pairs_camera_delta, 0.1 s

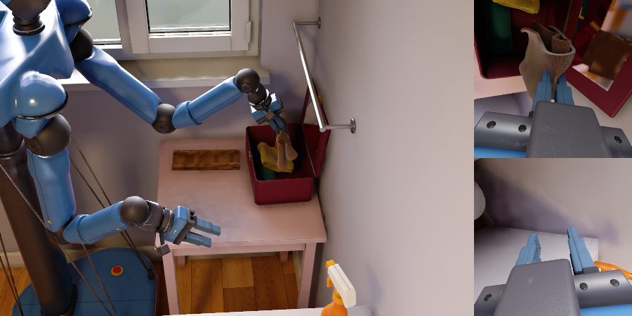R -69 211 1610, 87 34 36, 49 -68 -55, 42. L 143 -94 1936, 50 62 60, 86 -44 -26, 9. Base. Camera 1468, 0 -75 -66

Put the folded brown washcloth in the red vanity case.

R: position x=+0 y=+0 z=+0 | L: position x=+10 y=+11 z=+12 rotation rx=+0.3 ry=-0.6 rz=+0.1 grip=-5 | base forward=+0 left=+0 turn_left=+0.0
